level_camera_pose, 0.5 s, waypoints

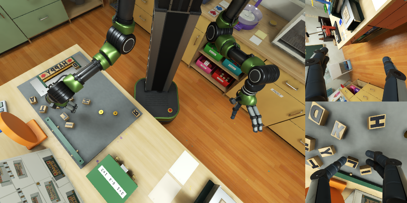R -387 796 297, -1 100 0, 98 1 -22, 45, tips 0 -32 145, 12 31 147, -12 31 147. L 494 618 193, 15 62 -77, -11 78 61, 126, tips 0 75 145, 12 -74 147, -12 -74 147. Base. Camera 869, 10 91 41, 99 -10 0
R403699324499600500598501478045t500500500i500500500m500500500 L624655298515562423489578561126t500500500i500500500m500500500 B500500500

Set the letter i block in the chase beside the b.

R406699304500600499600500492045
